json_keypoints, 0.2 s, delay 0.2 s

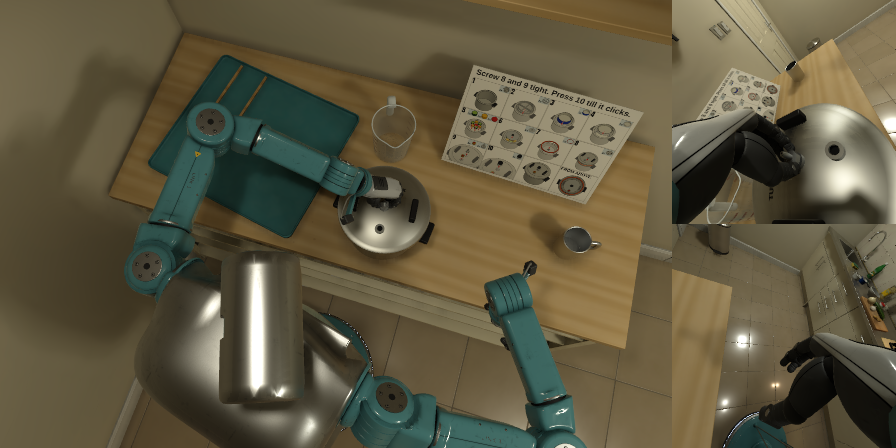R 330 -382 237, 14 27 -95, -41 -86 -30, 66, tips 15 7 124, 21 88 125, 4 88 125. L 464 -18 191, 0 1 -100, -68 74 1, 13, tips 17 -33 124, 24 -63 126, 6 -59 125. Base. Camera 60 -190 1395, 23 19 -95, 51 -86 -5
{"right": {"points": [313.9, -414.3, 351.4, 347.9, -344.9, 250.0, 312.5, -419.0, 224.0], "thumb": [14.8, 6.5, 123.9], "index": [21.3, 87.5, 125.3], "middle": [3.9, 87.8, 125.4]}, "left": {"points": [463.3, -19.7, 310.6, 452.6, -6.2, 190.7, 474.9, -30.4, 190.5], "thumb": [16.6, -33.0, 124.1], "index": [23.9, -62.6, 126.4], "middle": [6.4, -59.1, 125.2]}, "base": [0.0, 0.0, 0.000]}

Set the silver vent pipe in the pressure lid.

{"right": {"points": [313.5, -414.1, 351.8, 347.5, -344.9, 250.3, 312.2, -418.8, 224.4], "thumb": [14.2, 5.9, 123.9], "index": [21.3, 87.3, 125.3], "middle": [3.9, 87.6, 125.3]}, "left": {"points": [464.5, -19.8, 310.6, 462.7, -8.8, 190.7, 466.1, -28.4, 190.5], "thumb": [18.7, -47.5, 119.5], "index": [21.4, -48.5, 122.1], "middle": [6.4, -56.0, 124.4]}}
